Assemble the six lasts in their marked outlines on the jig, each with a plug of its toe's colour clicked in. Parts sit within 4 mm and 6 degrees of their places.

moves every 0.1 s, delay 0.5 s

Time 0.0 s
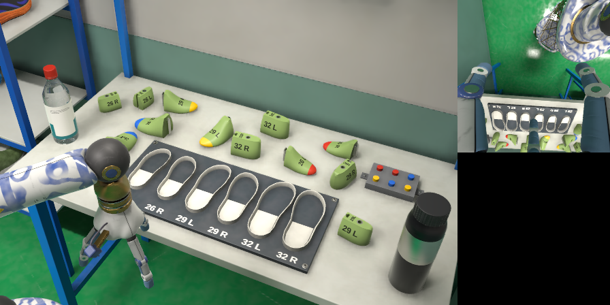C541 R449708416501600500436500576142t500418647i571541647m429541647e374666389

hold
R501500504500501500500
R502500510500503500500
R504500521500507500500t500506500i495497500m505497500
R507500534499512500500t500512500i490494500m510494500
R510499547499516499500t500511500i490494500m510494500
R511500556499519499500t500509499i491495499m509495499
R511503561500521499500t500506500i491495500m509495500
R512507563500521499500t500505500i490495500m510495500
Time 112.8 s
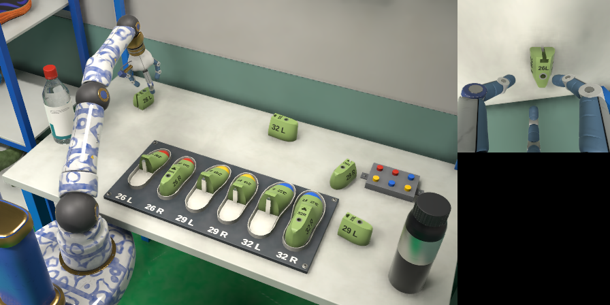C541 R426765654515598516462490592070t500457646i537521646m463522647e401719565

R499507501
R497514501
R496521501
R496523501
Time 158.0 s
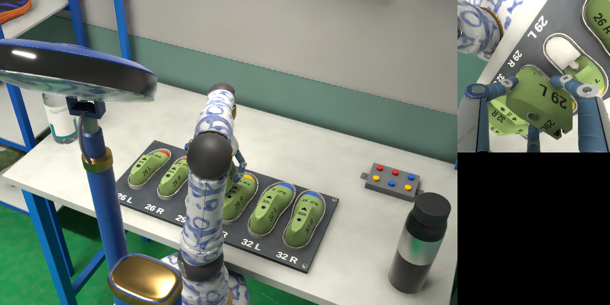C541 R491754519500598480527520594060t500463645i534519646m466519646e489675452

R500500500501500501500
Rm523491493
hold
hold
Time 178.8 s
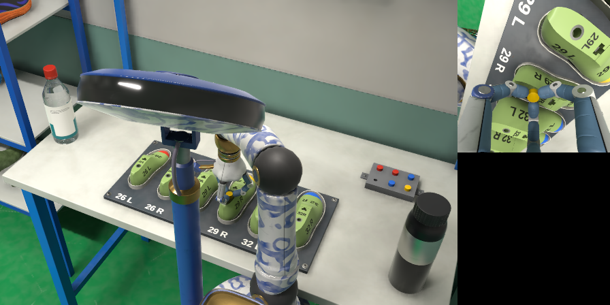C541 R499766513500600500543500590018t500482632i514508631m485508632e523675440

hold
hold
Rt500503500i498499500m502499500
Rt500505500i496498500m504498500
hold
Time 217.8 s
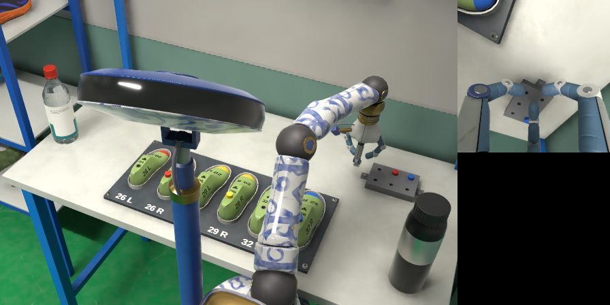C541 R601762551502600502542497591030t500477632i520511632m480512633e539700491

R509508502
R503502501
hold
hold
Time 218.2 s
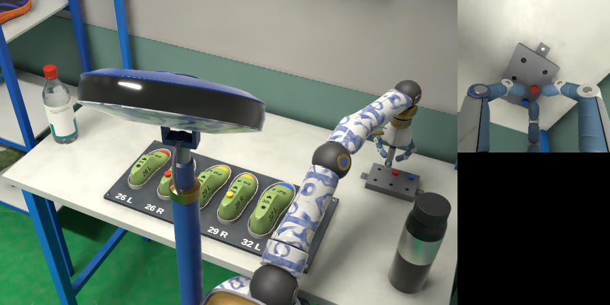C541 R624768553502600502542497591030t500477632i520511632m480512633e563717495

hold
hold
R501504500
R502509501499500501500
R502514501
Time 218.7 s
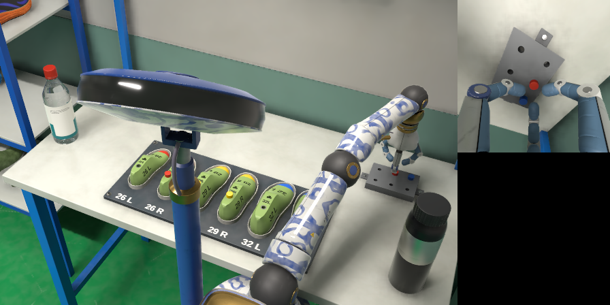C541 R628771553503600503542496591030t500477632i520511632m480512633e570724495

R503516501499501501500
R501514501499501501500
R501512501499500501500
R500509500
R500506500
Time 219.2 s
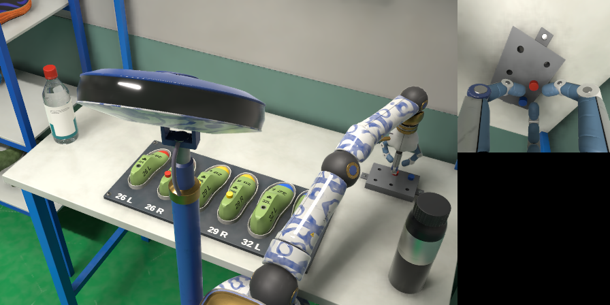C541 R628772553503600503542496591030t500477632i520511632m480512633e571725495

hold
hold
Rt500504500i498499500m502498500
Rt500506500i496498500m504497500
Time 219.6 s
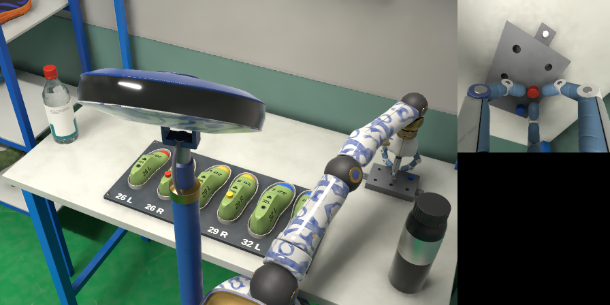C541 R629778554501600501543499590030t500477632i520511632m480512633e572729496

hold
Rt500504500i496498500m505498500
Rt500503500i496498500m505498500
Rt500503500i496497500m505498500
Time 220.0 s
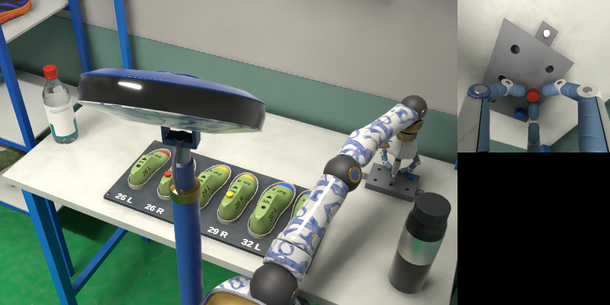C541 R629781554501600501542499591030t500477632i520511632m480512633e572729496

Rt500498500i496497500m500499500
Rt500500499i499499499m502498498
Rt500503498i495498497m505497496
Rt500506497i495498496m508496495
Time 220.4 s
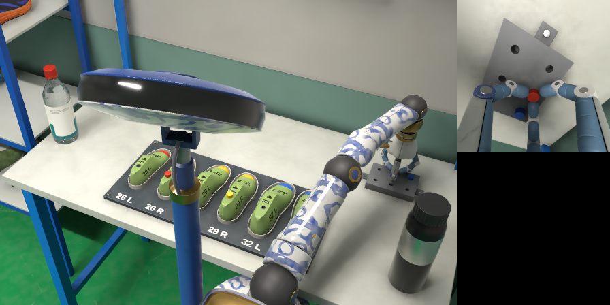C541 R629780554501600501542499591021t500483632i517510633m484509633e572729496

Rm507497496
Ri495497496
hold
hold
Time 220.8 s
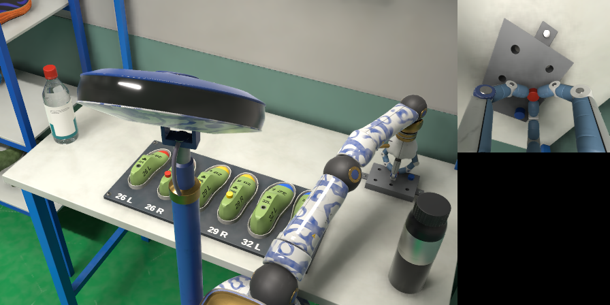C541 R629780554501600501542499591017t500483633i514507633m486508633e572729496

R500493499
R499485499501500499500
R496472499503500498500
R490461499503500498500
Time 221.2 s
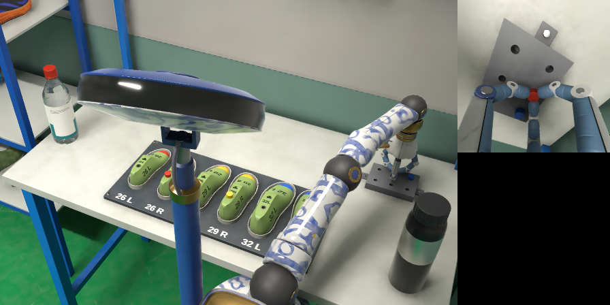C541 R629780554501600501542499591014t500484632i513507632m487508632e572729496

R478456499500500500500
R466461499497500502500e478481501
R452474500497500502500e456468504
R441485499i493497496m506495496e440458501
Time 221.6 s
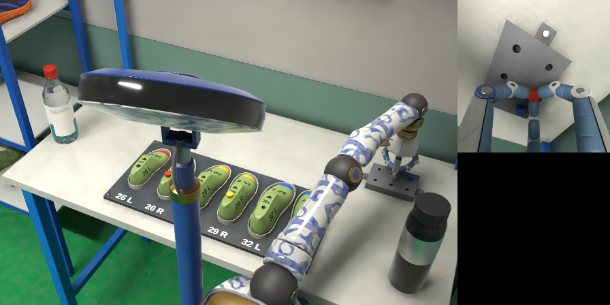C541 R629778554501600501542498591014t500484632i513507632m487508632e572728496

R436494497499500501500t500505497i492496495m507494495e437460494
R436498496m508494495
R436500497
R436500497
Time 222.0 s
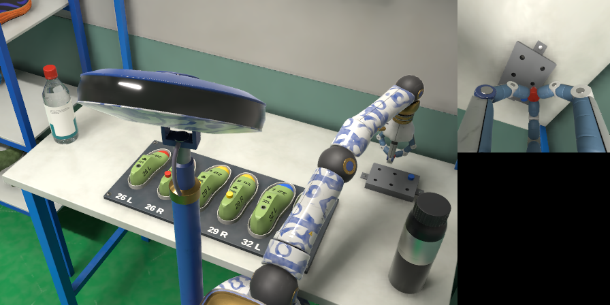C541 R621761553502600502542497591014t500484632i513507632m487508632e565718495

R436500498t500506496
R436500498
R436499498499500501500e467488481
R436499498e469490482
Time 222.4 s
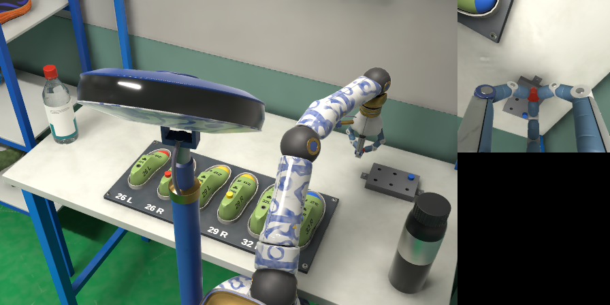C541 R595757553501600501542498591014t500484632i513507632m487507632e539701492

R436500498e473491481
R437500497e477493482
R437500498t500504497i494497496m507496495
R436500498t500503498i496497497m506497496
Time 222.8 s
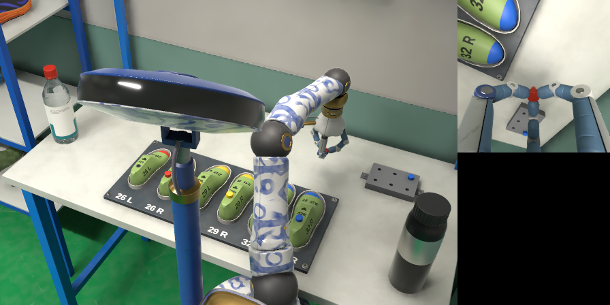C541 R568758552501600501543498590014t500485632i513507632m487507632e522692483

R436500498
R436500498t500504498
R436500498i495498497m505496497
R436499498e477506495
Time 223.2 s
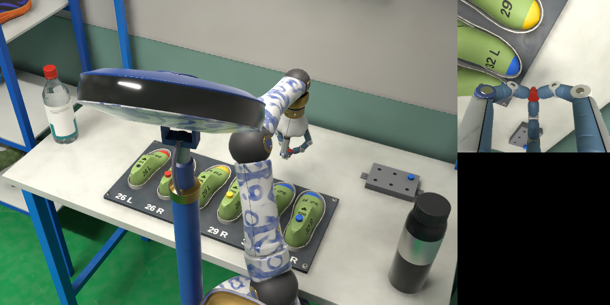C541 R541757550501600501542499591014t500485632i513507632m487507632e510688475

R436499498
R436500498
R437500498
R437500498
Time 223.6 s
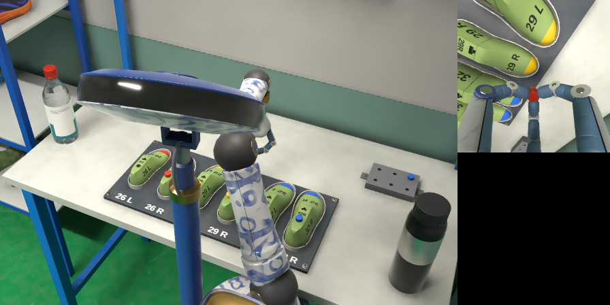C541 R514758550501600501542499591014t500484632i513507632m487507632e502687469

R436500498499500500500t500505497i494497496m507496495
R437500499t500506497i493496496m508495495
R436500499i493496495m508495494
R438500498e476527512
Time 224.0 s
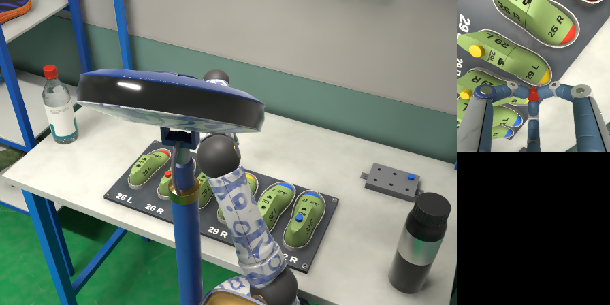C541 R487757548500600500542499591014t500484632i513507632m487507632e493690467

R444500498
R452501499
R467500500
R480500501
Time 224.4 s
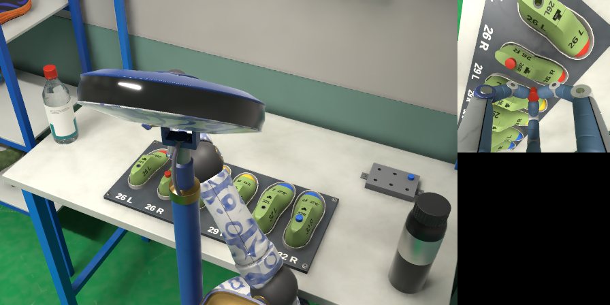C541 R463757547501600499543500590014t500484632i513507632m487507632e483697470

R491499500
Rt500505497i494497496m506495495
Rt500504498i495497498m505496497
hold
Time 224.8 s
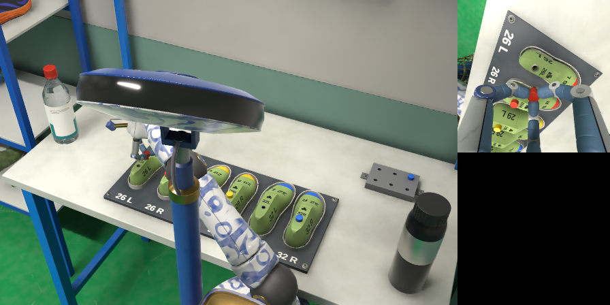C541 R436757546501600499543500590014t500484632i513507632m487507632e474709477

R501502501
R501510500i495497497
R501518500
R501516500
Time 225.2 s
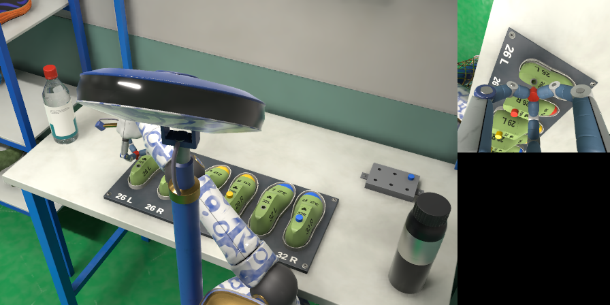C541 R430757546500600499543501590014t500484632i513507632m487507632e473714480

R500510500
R500507500
R500508500
R501508500
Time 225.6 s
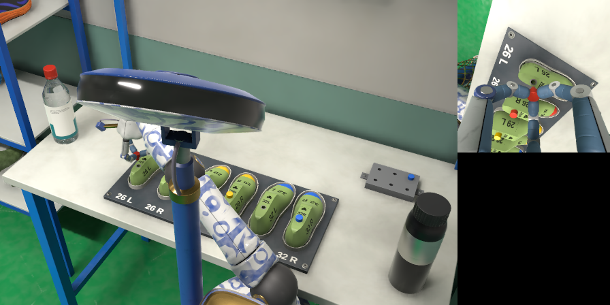C541 R430758546500600499543501590014t500484632i513507632m487507633e473713480

R500507500
R500504500
hold
hold
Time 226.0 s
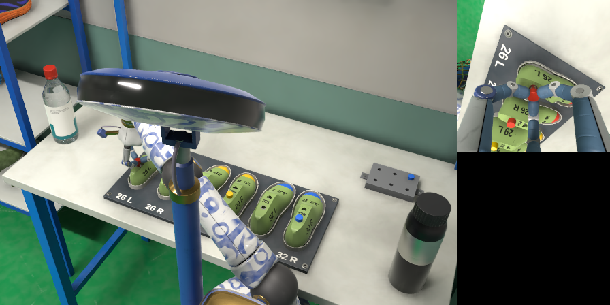C541 R430765546500600499543501590014t500484632i513507632m487507633e472713478

R500502500t500508495i490494493m511493492
R500503500t500513491i484491486m517490485
R500505500t500515490i481489484m520488483
R500506500t500515490
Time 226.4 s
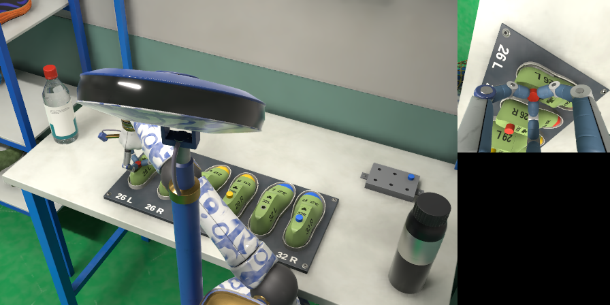C541 R431768546500600499543501590014t500484632i513507632m487507632e471713477

R500506500500500500500
hold
hold
R500502501t500511493i485491489m516491488
R500499501t500504498i494497497m506496497
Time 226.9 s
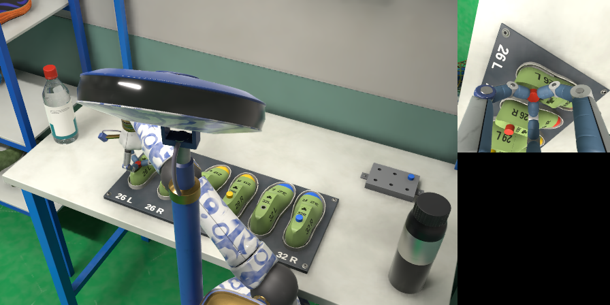C541 R431768546500600500543500590014t500485631i513507631m487507632e471712477

R500498500t500499500i500501500m500501500
Ri501501500m499501500
Rt500498500i502501500m498501500
Rt500498499i502501499m498501499
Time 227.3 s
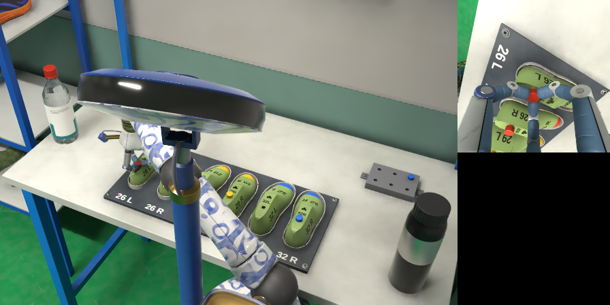C541 R431768546500600500543500590014t500485631i513507631m487507632e471712476

Rt500496499i503501499m497501499
Rt500498500i502501500
Ri502501501m498501501
R505496500t500499501m498501501
R511489500i501501501m499501501
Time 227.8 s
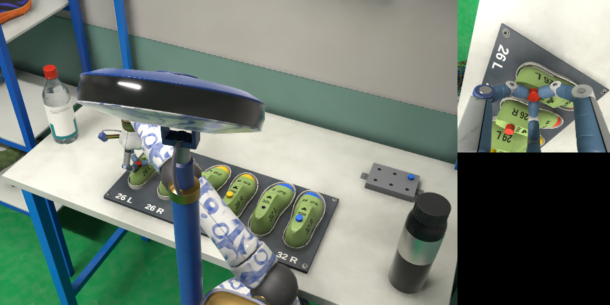C541 R431768546500600499543501590017t500483632i514508632m486508633e471712477

R524487500t500497500i503502500m498502500
R538489500t500498500m498502500
R551494500500500499500e514474483
R560497500e517474483
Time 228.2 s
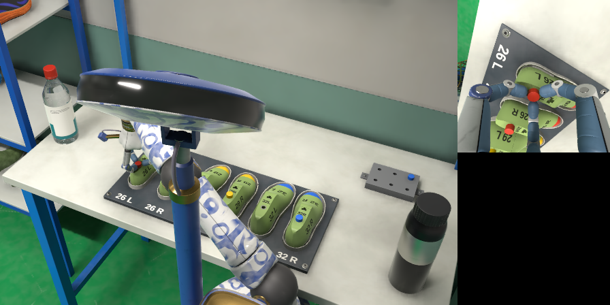C541 R431768546500600499543501590023t500480631i517509631m483509632e471712477

R564499500501500498500e521475486
R567499499e524477489
R567499499e523481492
R567500500
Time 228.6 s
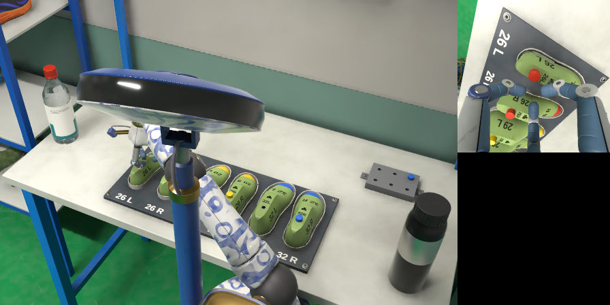C541 R440763547500600500543501590028t500478632i519511632m481511632e475705473

R566500500500500498500
R566500500
R565499500
R565499500500500498500
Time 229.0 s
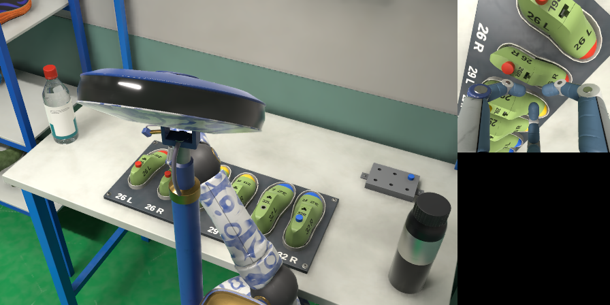C541 R466763547501600501542499591029t500477632i520511632m480511633e484695467

R566500500e517495505
R566500500e516498507
R565500500501500499500e517499510
R566499500501500498500
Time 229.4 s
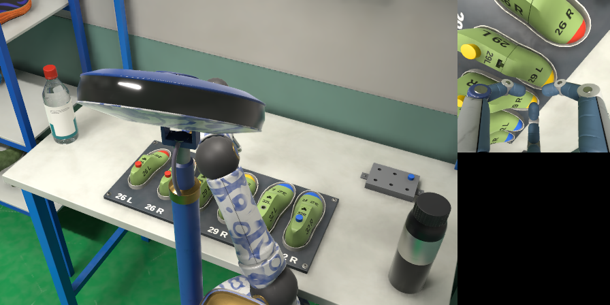C541 R494763547502600501542498591030t500477632i520511632m480512633e494688466

R565499500
R565500501
R565500501
R566500500501500498500
